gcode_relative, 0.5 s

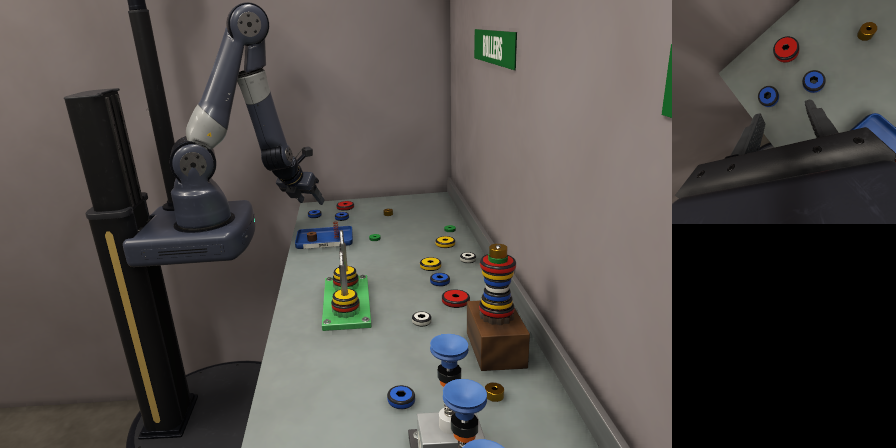R 335 188 82, 29 58 -76, 89 -45 0, 60. Base. Camera 487 -1329 580, -5 93 -36, 100 2 -9

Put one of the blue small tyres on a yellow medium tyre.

G91 G1 X-2.3 Y64.4 Z-10.0 A0.2 B-0.2 C3.7 S60.5
